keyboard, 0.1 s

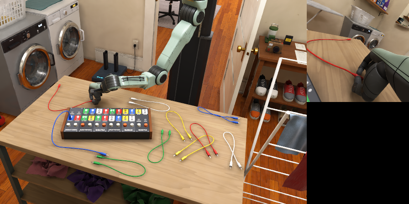R -293 977 1266, -24 97 1, -48 -13 87, 0, tips 22 43 128, 25 66 131, 8 54 75, -14 52 67. Base. Camera 993, 4 60 80, 100 -6 0

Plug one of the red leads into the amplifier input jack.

> d4 f5 s2
